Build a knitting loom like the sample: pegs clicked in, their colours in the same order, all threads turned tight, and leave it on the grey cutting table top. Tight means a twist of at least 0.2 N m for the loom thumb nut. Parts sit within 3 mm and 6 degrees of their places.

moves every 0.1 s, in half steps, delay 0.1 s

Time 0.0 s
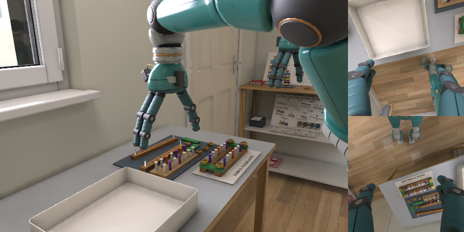C515 R586533462500600500424500435126t500425646i512574647m488574647e648488504 L496548387500600500576500564126t500575645i512426647m488426647e536492324

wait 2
L498502501502498499500
L496504500504496498500e493512495
L496508500503492496500e486522491
L495514503504490495500e480528492
L493516508506488494500e475534491
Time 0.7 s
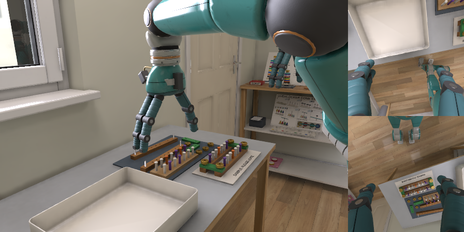C515 R586533462500600500424500435126t500425646i512574647m488574647e648489504 L495549388502600503573496568126t500575645i512426647m488426647e534496323

L490518512507488492500e470540495
L492522518507488492500e468544499
L493524526506486490500e463546506
L495522534504486491500e459546513
L499524541502488492500e458546523
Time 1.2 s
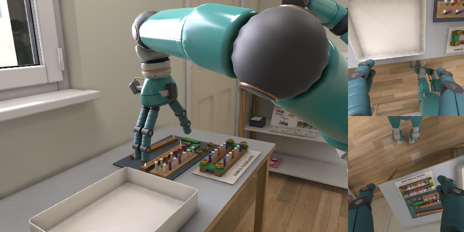C515 R586533462500600500424500435126t500425646i512574647m488574647e648488504 L494555394510599510563486577126t500575645i512426647m488426647e524508324

L501520549501490493500e458542531
L504516554499490494500
L508510562498492496500
L511506564495494498500e464520555
L511498564494494501500e468508560
